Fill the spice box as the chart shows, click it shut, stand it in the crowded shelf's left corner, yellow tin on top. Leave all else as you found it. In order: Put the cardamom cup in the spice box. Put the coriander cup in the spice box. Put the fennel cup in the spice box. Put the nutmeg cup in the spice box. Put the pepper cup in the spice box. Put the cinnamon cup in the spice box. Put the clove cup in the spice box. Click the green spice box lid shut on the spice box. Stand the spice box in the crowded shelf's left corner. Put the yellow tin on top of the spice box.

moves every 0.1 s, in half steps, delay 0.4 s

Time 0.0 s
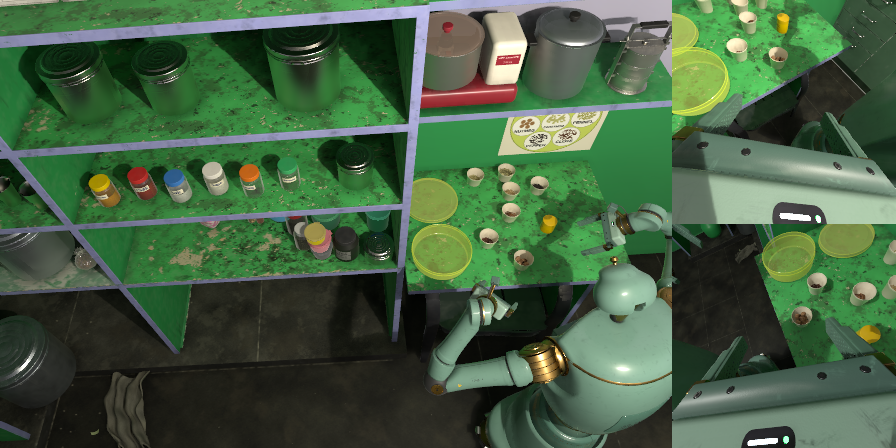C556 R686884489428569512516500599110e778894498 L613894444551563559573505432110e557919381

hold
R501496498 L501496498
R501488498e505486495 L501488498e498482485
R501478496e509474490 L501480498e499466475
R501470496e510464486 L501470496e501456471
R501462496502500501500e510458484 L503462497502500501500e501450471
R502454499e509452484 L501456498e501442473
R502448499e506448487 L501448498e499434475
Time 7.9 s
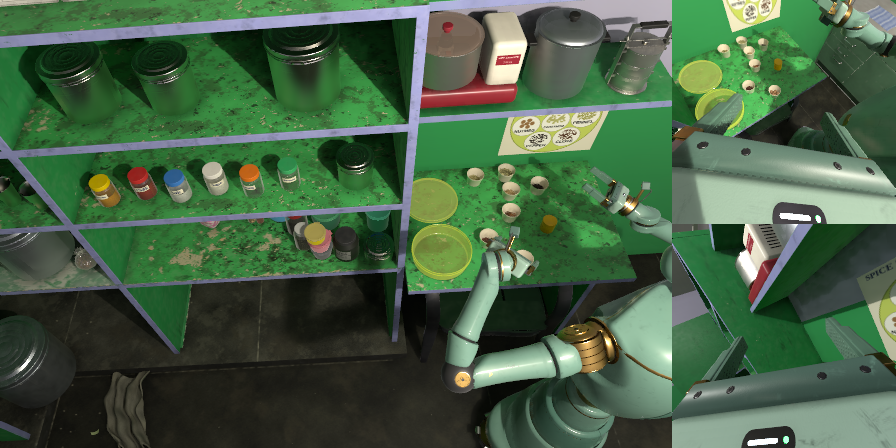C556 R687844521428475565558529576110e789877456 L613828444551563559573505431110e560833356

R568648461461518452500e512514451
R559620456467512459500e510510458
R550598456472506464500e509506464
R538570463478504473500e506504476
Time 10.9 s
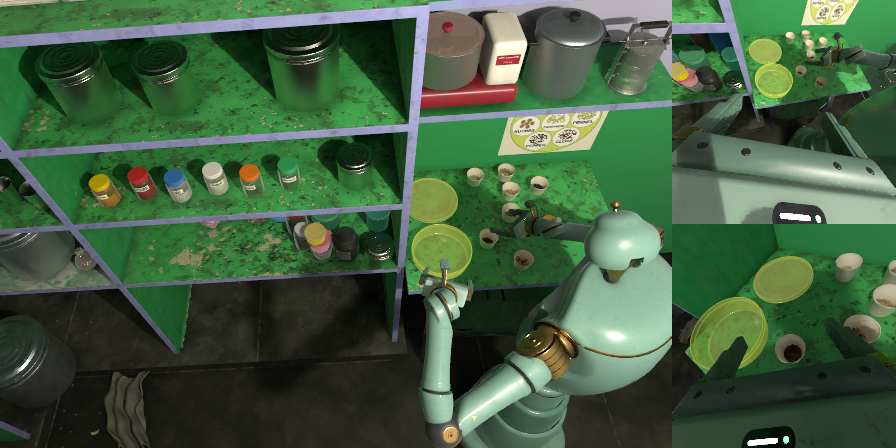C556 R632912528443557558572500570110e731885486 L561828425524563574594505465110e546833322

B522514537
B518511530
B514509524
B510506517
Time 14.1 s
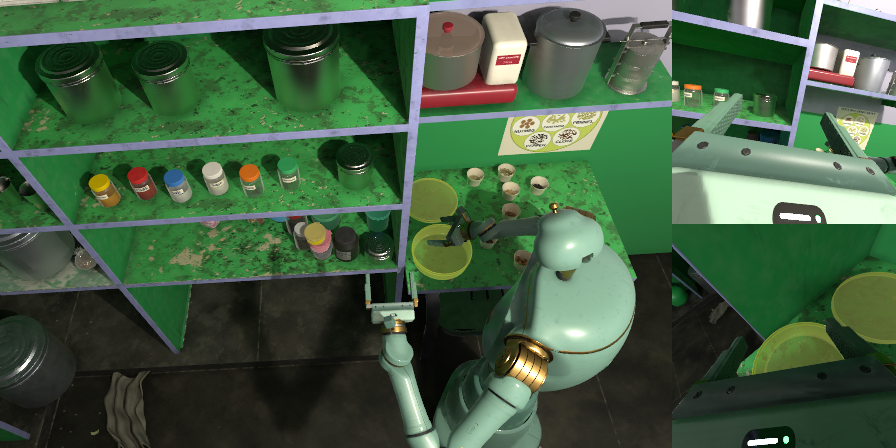C556 R569912519428557540549500587110e681885505 L516818423492469595600503509110e546858307

L449674463466446460500e542544509
L474680461459454461500e541540508
L496678461453464463500e541536508
L517668459453474463500e539530507
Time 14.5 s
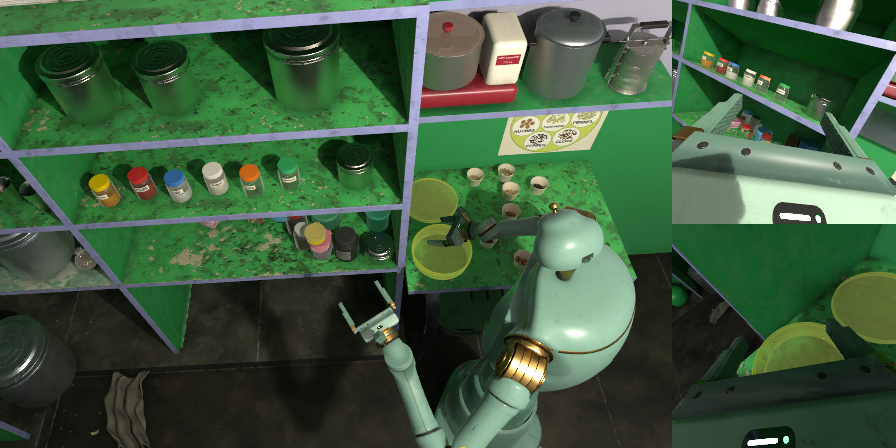C556 R569912519428557540549500587110e681885505 L495842419445476580583481552110e553870310

L534652460454482466500e537526506
L543632465457488469500e532522506
L543606469462494472500e526516505
L540584475469498477500e522514504
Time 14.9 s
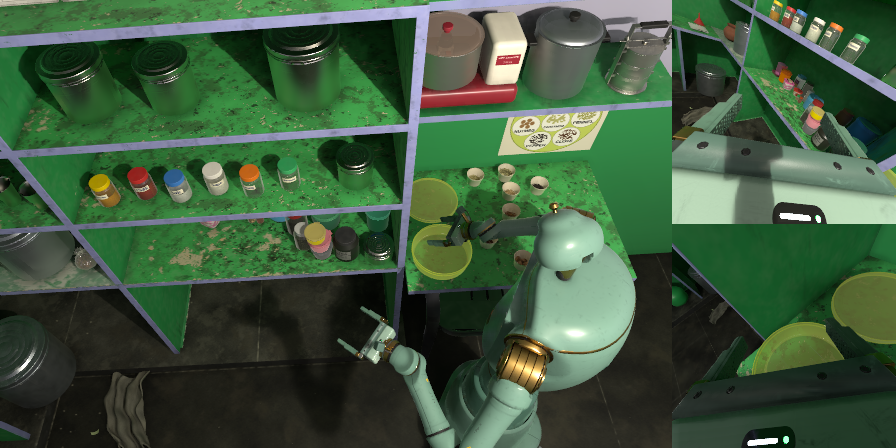C556 R569912519428557540549500587110e681885505 L490879411422516560558482580110e562879312

L533558482477500483500e516510503
L521536488485500489500
L510516493
hold
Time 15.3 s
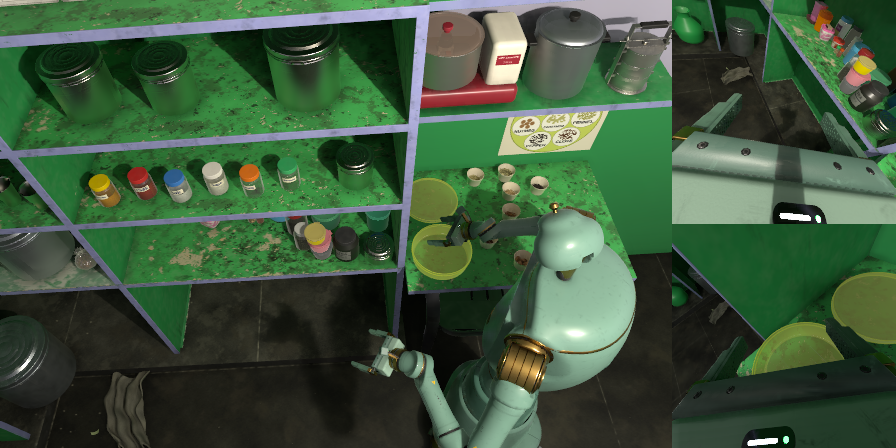C556 R569912519428557540549500587110e681885505 L499905404425549545549496587110e569884313

hold
hold
hold
R519502520500506500484
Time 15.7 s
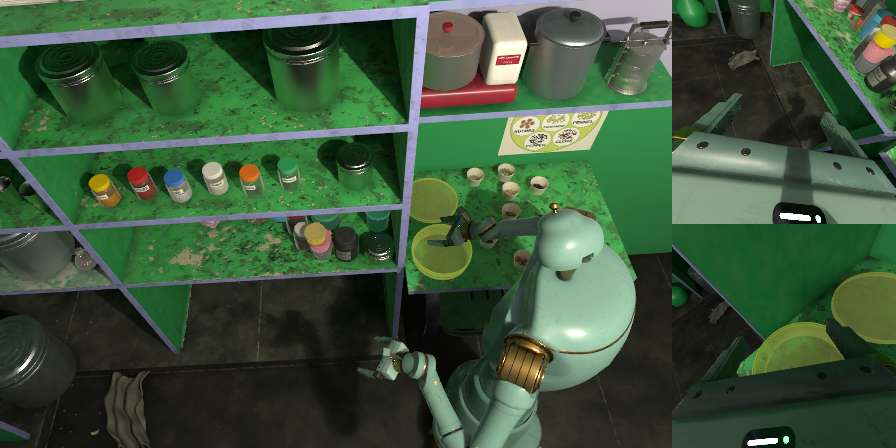C556 R569912519428557540549500587110e681885505 L503912401429557541549500587110e572885313

R540506543500512500500
R557510562500516500500
R568512573500520500500
R574512578502522501500e553468500
R574512578502522501500e548472496
R574514578501522498500e542472495
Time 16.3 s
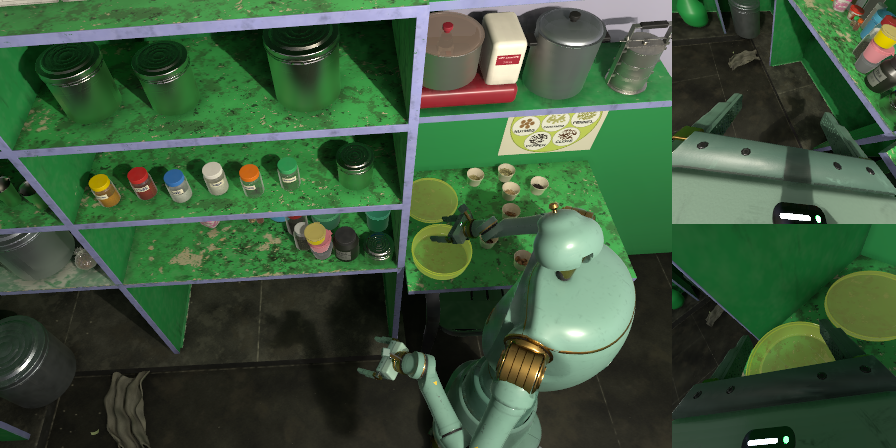C556 R573913523430557543552501585094e684883506 L503912401429557541549500587110e572885313

R573514580501522498500
R573512580502522501500
R575512581502522501500
R574512578500522500500
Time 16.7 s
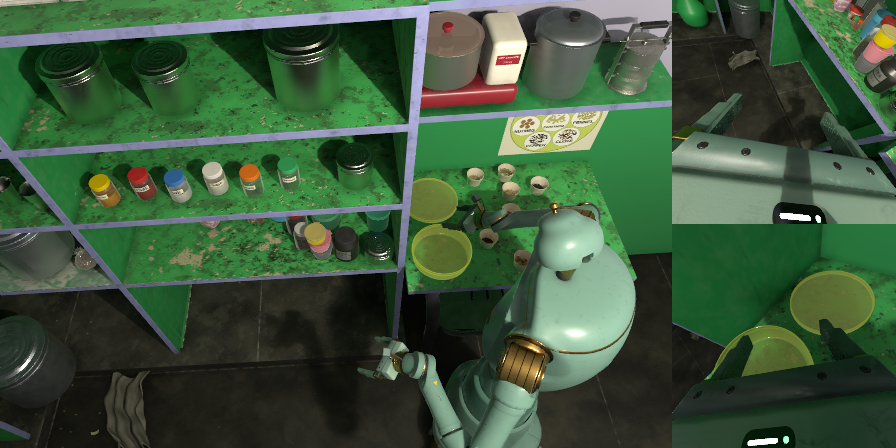C556 R586915537436557551563501578094e695876507 L503912402429557541549500587110e572885313

R576514579501524498500
R577514577503524499500e516494490
R577512577502522501500e511498490
R577512577500522500500e507496494
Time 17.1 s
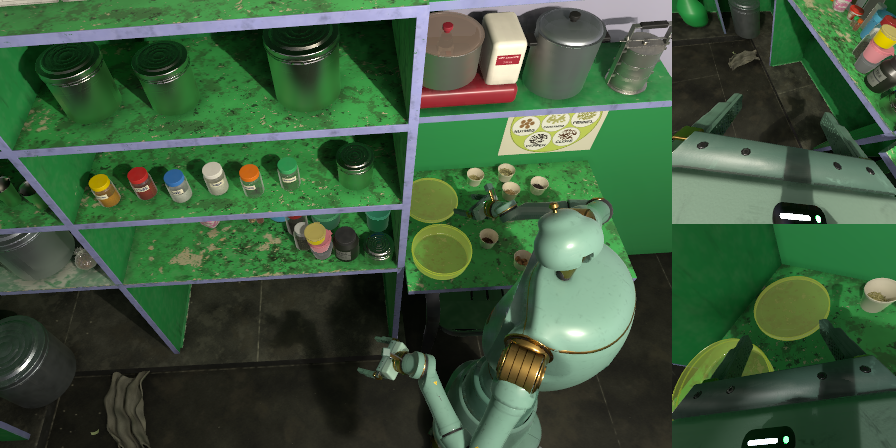C556 R604918556446557562575501566094e702869507 L503912401429557541549500587110e572885313

R574512578500522500500
R574514578500522500500
R577514577501524498500
R575512576503524499500
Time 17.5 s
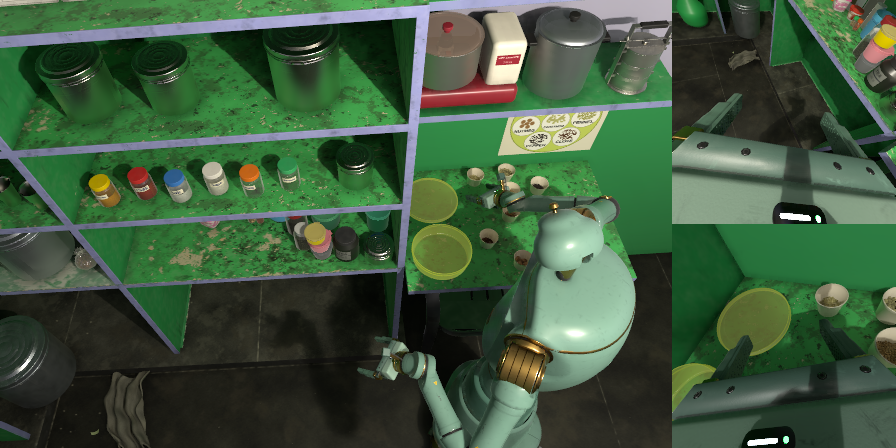C556 R620921573456556570585500553094e706867506 L503912401429557541549500587110e572885313

R575512576502522501500
R574512574500522500500
R572512573500522500500
R560510561500518500500e480506515
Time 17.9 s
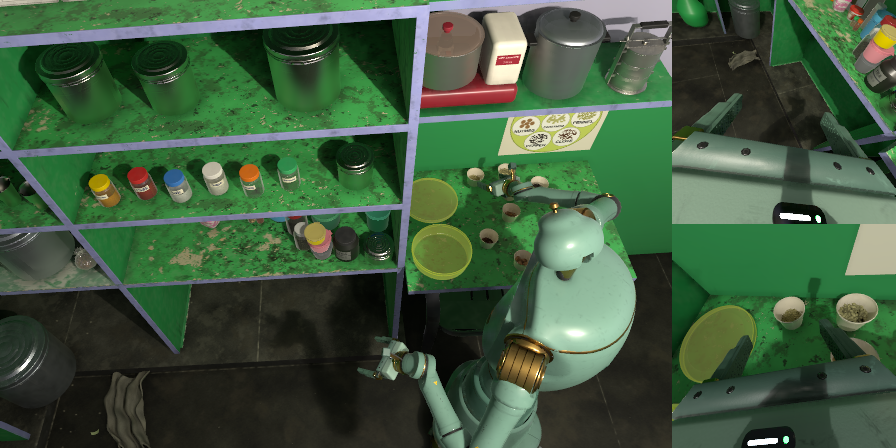C556 R634924588466557575592501540094e706865507 L503912401429557541549500587110e572885313

R544508542500512500500e484506510
R521502521501506498500
hold
hold
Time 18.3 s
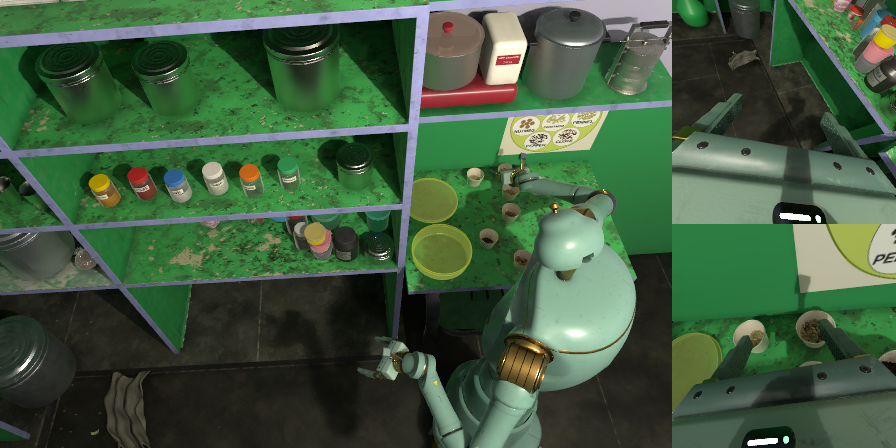C556 R651927606481556581597500523094e703864511 L503912401429557541549500587110e572885313

R501500498
R502502501
R507514510
R514528517
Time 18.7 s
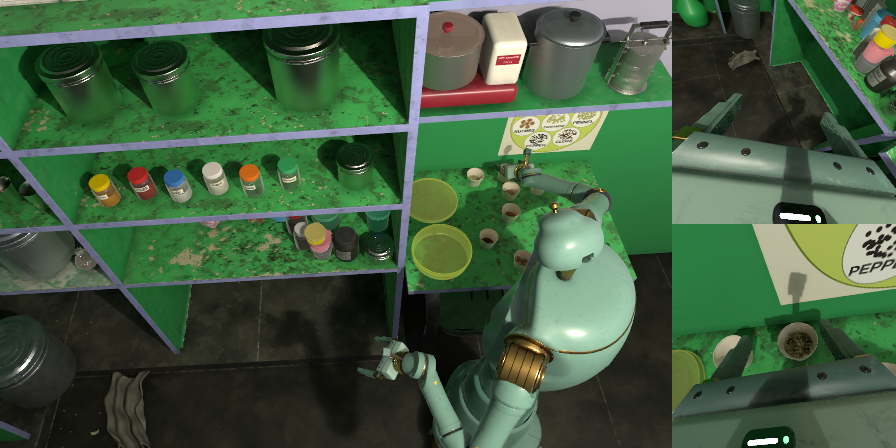C556 R657928612485556582598500518094e700865513 L503912401429557541549500587110e572885313

R515542520
R511552518
R506548511500502500500
R502536505
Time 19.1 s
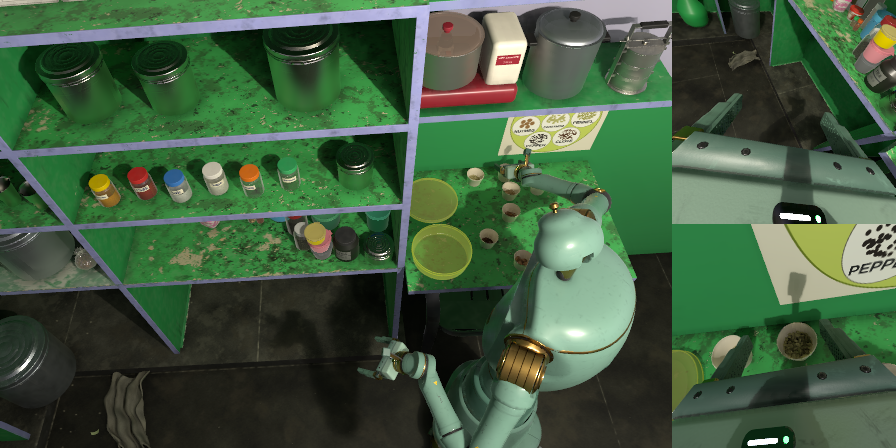C556 R658929613486556582598500518094e700866513 L503912401429557541549500587110e572885313

R500520500
hold
R501500498
hold
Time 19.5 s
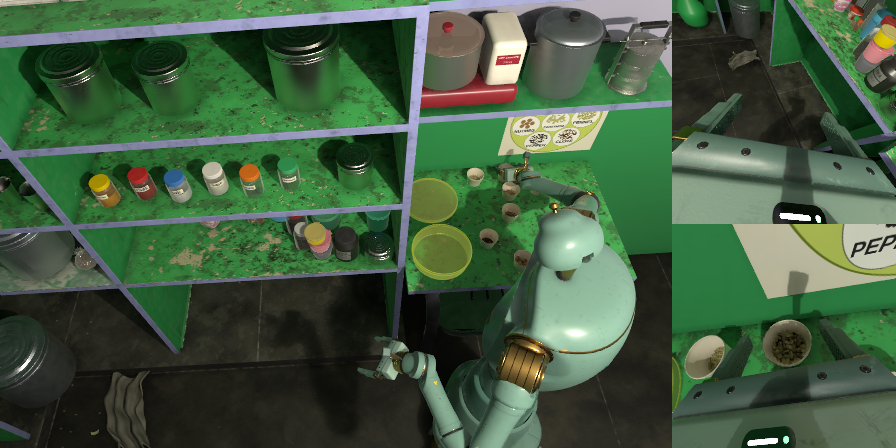C556 R660939617486556582598500517094e692871514 L503912402429557540549500587110e572885313

R500500500500500500471
hold
hold
hold
hold
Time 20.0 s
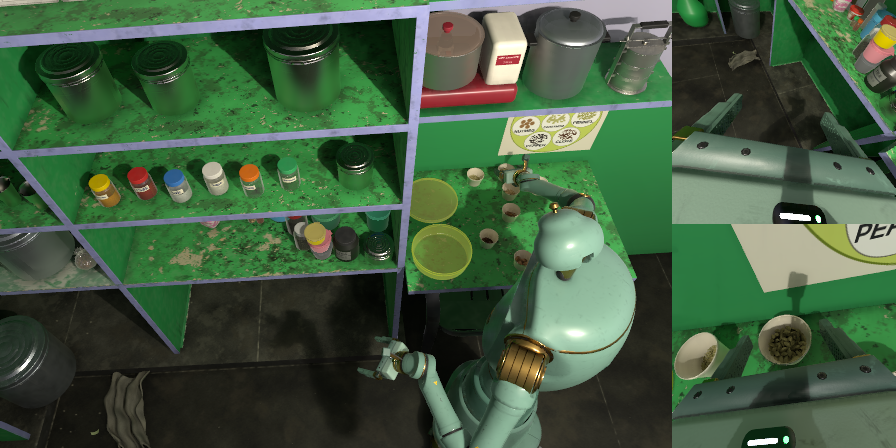C556 R660941617486556582599500517094e690873514 L503912401429557541549500587110e572885313

R500500500500500500494
hold
hold
R502470501
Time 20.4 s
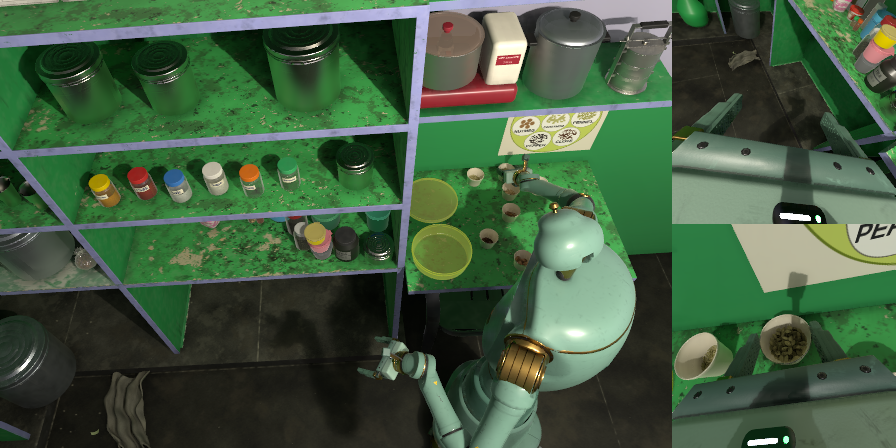C556 R660941617486556582599500517069e690873514 L503912401429557540549500587110e572885313

R501438498
R497410497
R490400489500496500500e558428509 L501500498
R466416464500490500500e551446495
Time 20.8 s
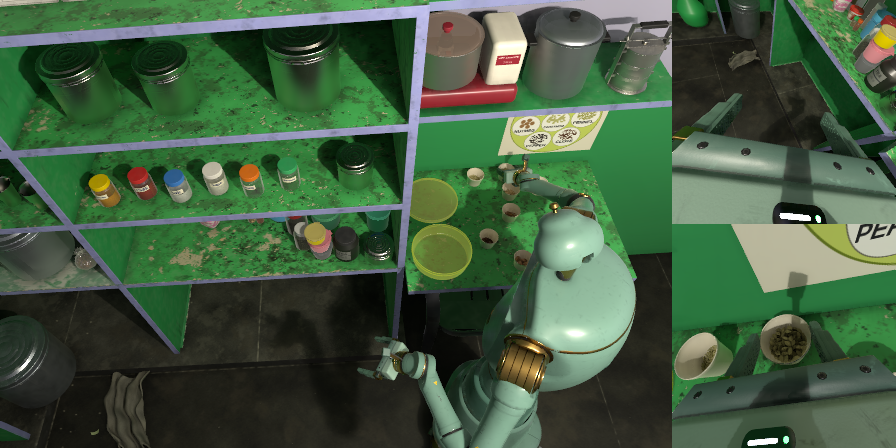C556 R660941617486556582599500517069e689873514 L503912401429557540549500587110e572885313

R443444438500484500500
R432472422502482501500
R428492416502480501500
R425500415499478502500
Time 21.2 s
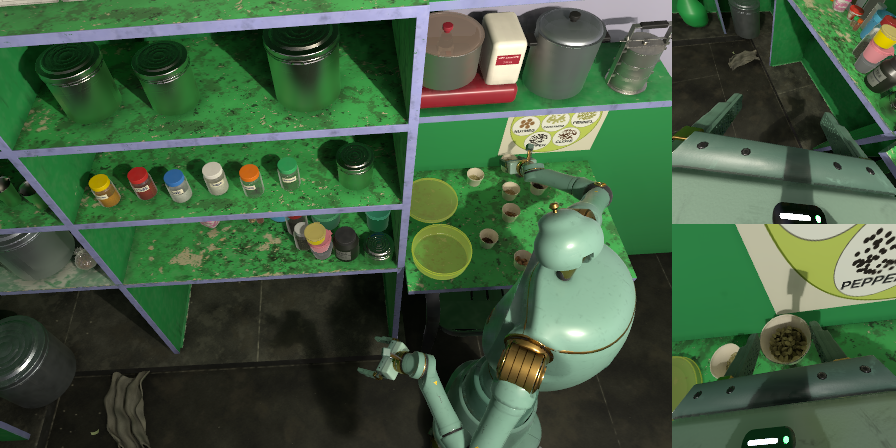C556 R659923615485556581598500518069e700861516 L503912402429557541549500587110e572885313

R424502412499478502500
R425504410500478500500
R427504411500478500500e501524478
R425502410500478500500
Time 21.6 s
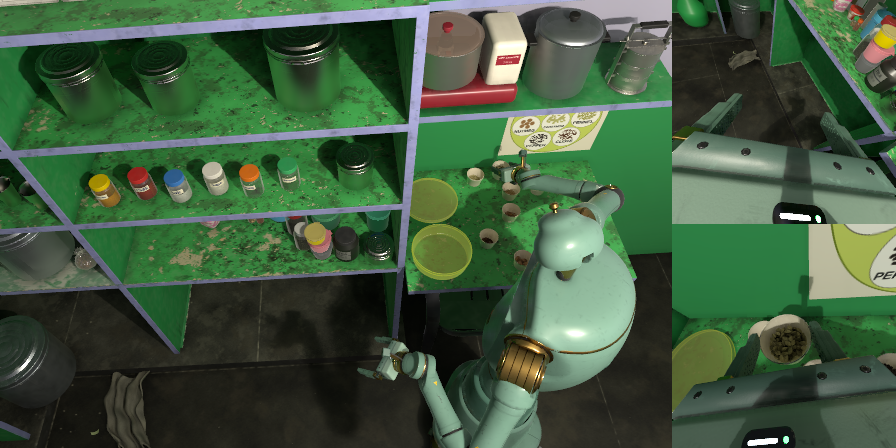C556 R647918601476556580596499529069e707859510 L503912401429557540549500587110e572885313

R425502410500478500500
R424502412500478500500
R424504412499478502500
R425504410499478502500e483532490
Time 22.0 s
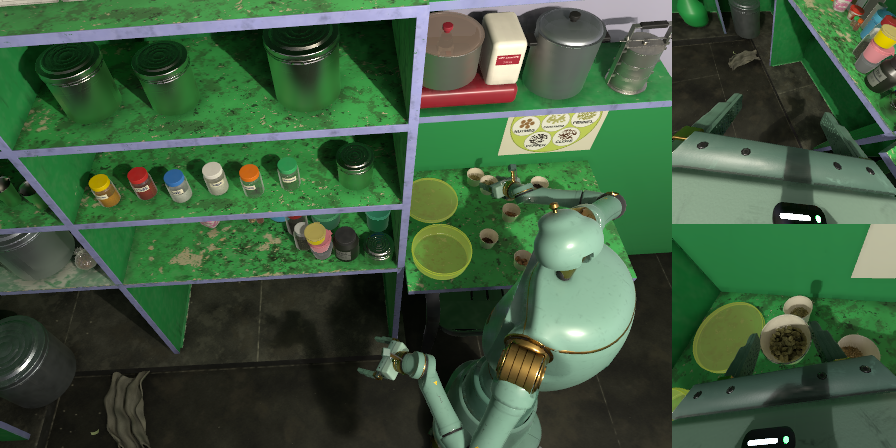C556 R629919580463556574589500545069e709862506 L503912401429557540549500587110e572885313

R427504411500480500500e479536488
R427502409500480500500e474536490
R428502412499478502500e471534491
R427504411499478502500e467536491
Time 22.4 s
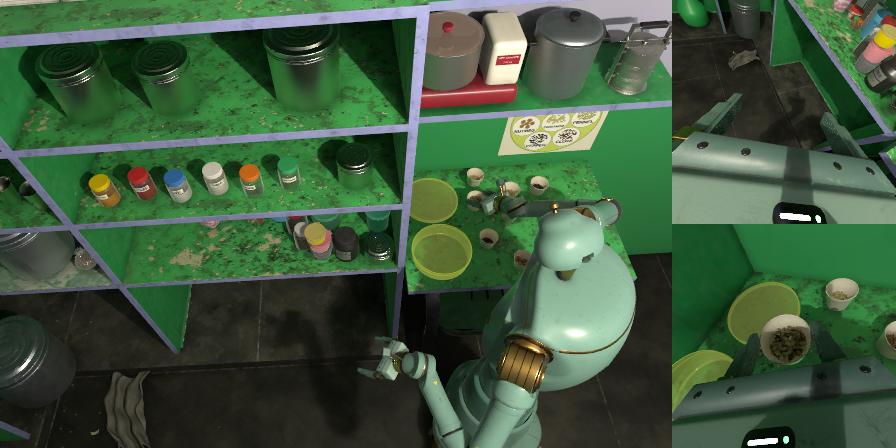C556 R613920561452556567581500559069e707867504 L503912401429557540549500587110e572885313

R427504411500478500500e462538491
R428502412498478499500e458540487
R430502413497480501500e457540484
R442502429499484502500e462532487
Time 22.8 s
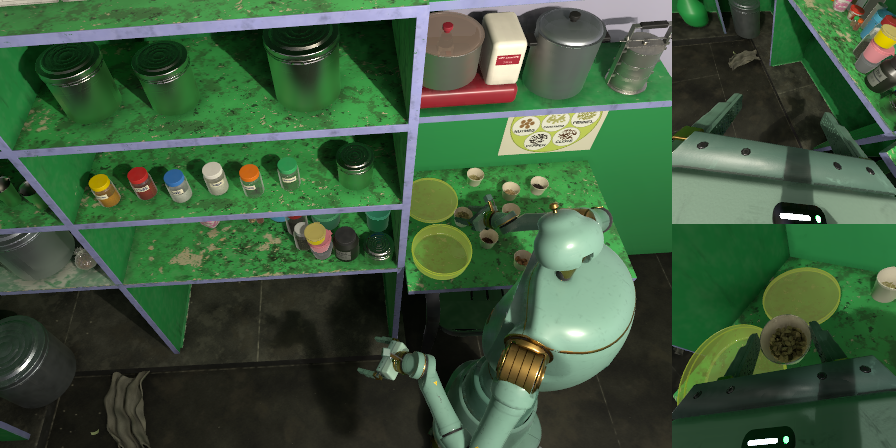C556 R598921542442556559571500570069e701875501 L503912401429557540549500587110e572885313

R458502448500486500500e471522491
R478502472e484510497
R493500490
hold
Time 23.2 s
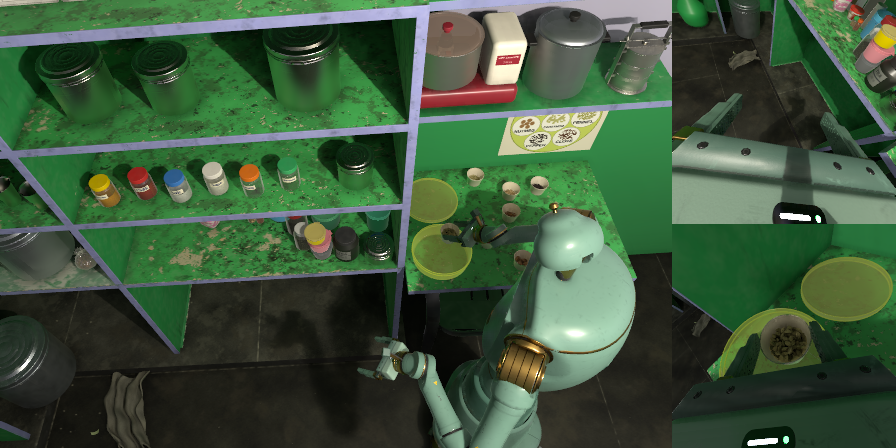C556 R583921523434556550561500579069e693884498 L503912401429557540549500587110e572885313

hold
hold
hold
R500528500
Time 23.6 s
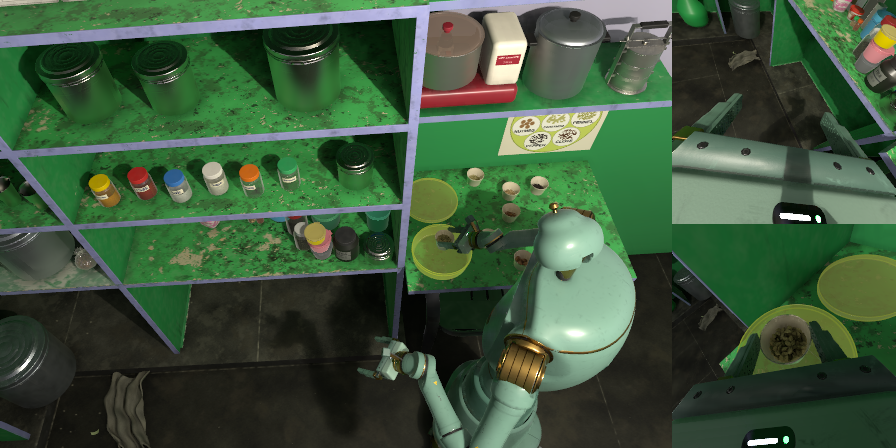C556 R579921518432556547557500582069e688887497 L503912401429557540549500587110e572885313

R498556499
R496572498
R498572499
R500560500
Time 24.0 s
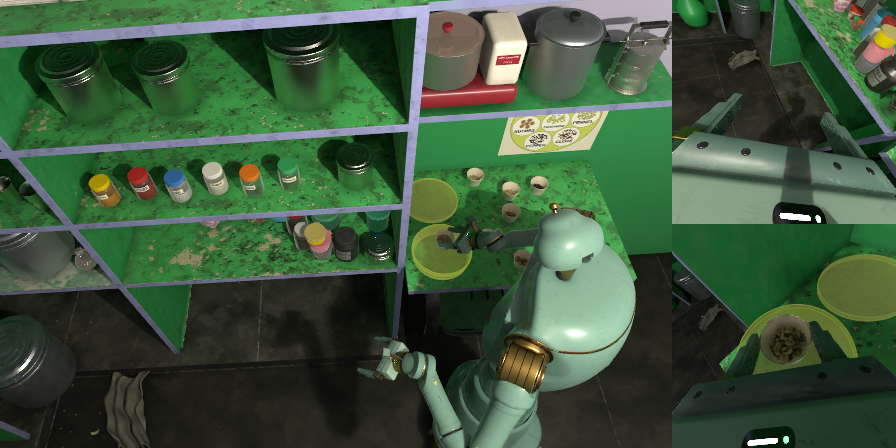C556 R579921518432556547557500582069e688887497 L503912401429557540549500587110e572885313

R500540500
R501520498
hold
R503504499
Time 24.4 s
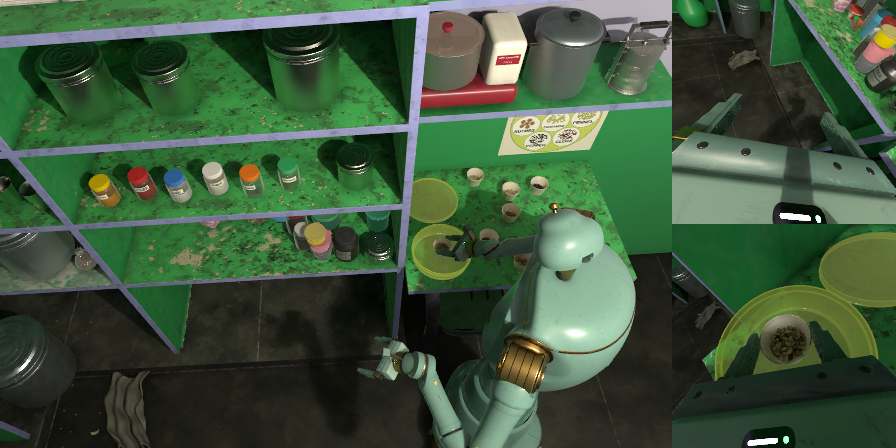C556 R578937518432556547557500582069e687890493 L503912401429557540549500587110e572885313

hold
hold
R502504501498500499510
R502504501498500499506
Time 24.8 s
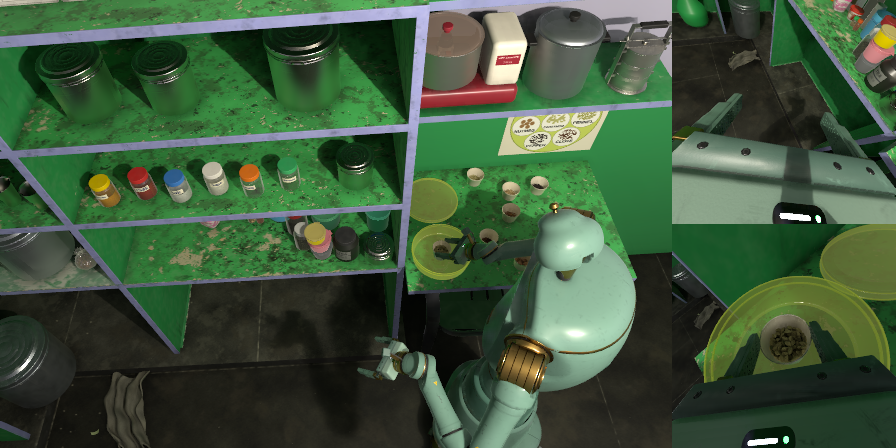C556 R578940518431555547557500582069e686891492 L503912401429557541549500587110e572885313

hold
hold
R501494498
R501472498
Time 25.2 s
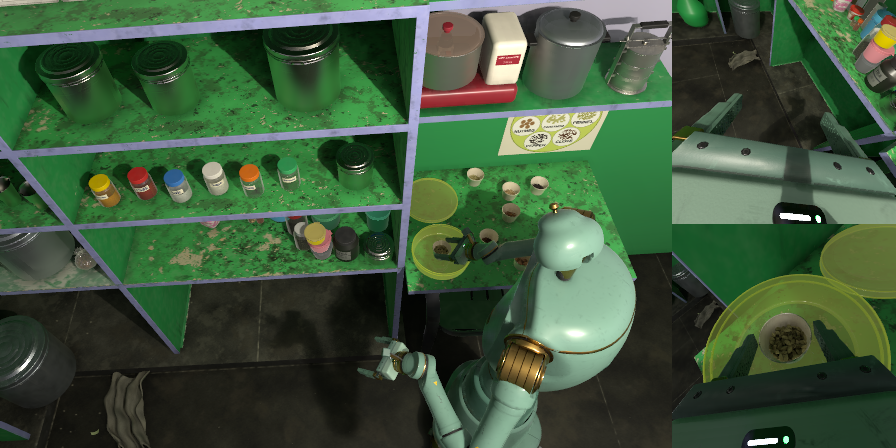C556 R578941518431556547557500582079e686891492 L503912401429557541549500587110e572885313

R504448502500502500500
R520432518500508500500e521484512
R541432536500514500500e533478509
R562456553502520501500
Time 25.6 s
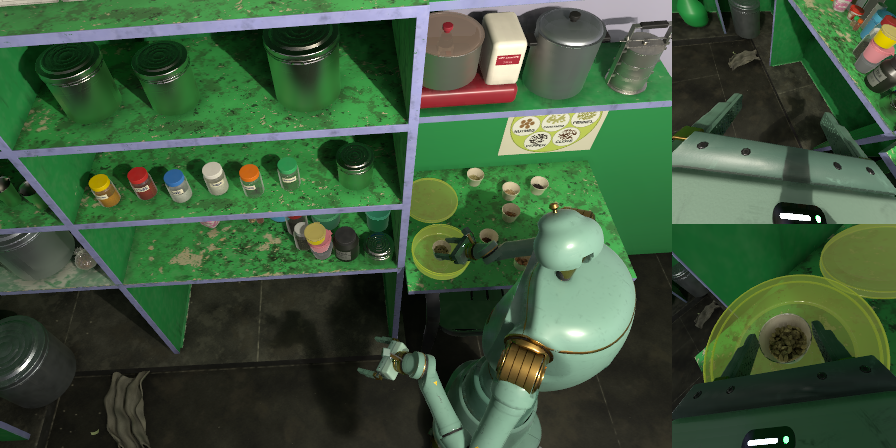C556 R578941518432556547557500582075e686891492 L503912401429557541549500587110e572885313

R577486566502526501500
R583500573500530500500
R585502574501532498500
R586502575501532498500
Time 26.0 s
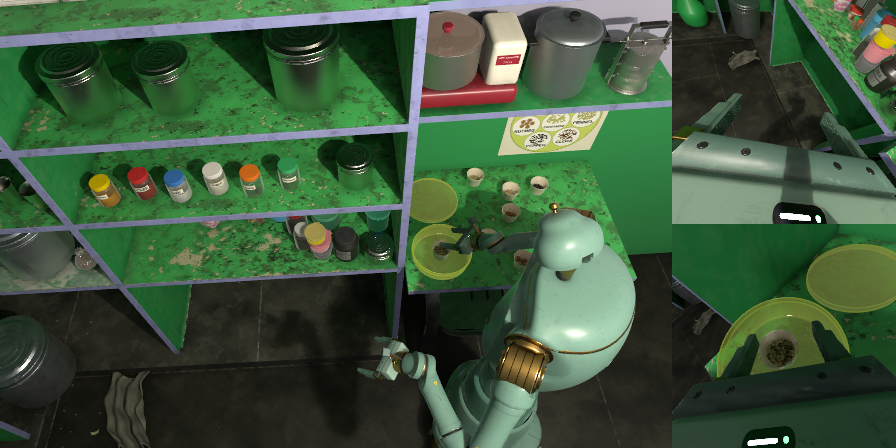C556 R584927523435556551562501578075e690887494 L503912401429557541549500587110e572885313

R587502573500532500500
R587502573502532501500e528486482
R587502573503530499500e522490481
R588502571501530498500
